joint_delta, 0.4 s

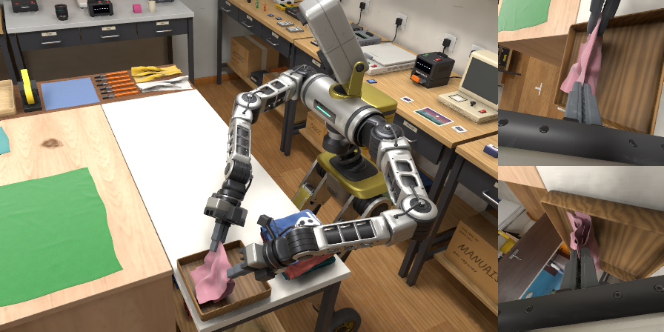R joints 89 -17 -103 47 -106 35 -23, 587 239 932, 54 53 -65, -78 1 -63, 3. L joints 81 66 -83 80 -68 48 -96, 585 341 942, 55 -46 -70, -78 0 -62, 2. Torso joints 367. Base. Camera 905 961 1767, -39 -71 -58, -89 45 5

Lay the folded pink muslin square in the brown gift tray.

R487498521498554540467497 L499502487504498548526498 B500500500
